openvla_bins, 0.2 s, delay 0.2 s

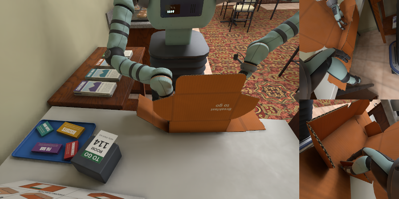R 90 90 676, -26 79 55, 96 29 5, 18, tips 12 35 104, 17 46 105, 6 85 105. L 397 -32 748, 12 70 70, 70 -56 44, 60, tips 13 -3 104, 18 -76 105, 4 -75 105. Base. Camera 1324, -6 -75 -66

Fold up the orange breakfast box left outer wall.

128 128 128 128 128 128 10 128 128 128 128 128 128 128 128 128 108 133 122 125 129 135 191 128 128 128 128 128 128 128 128 128 128 128 128
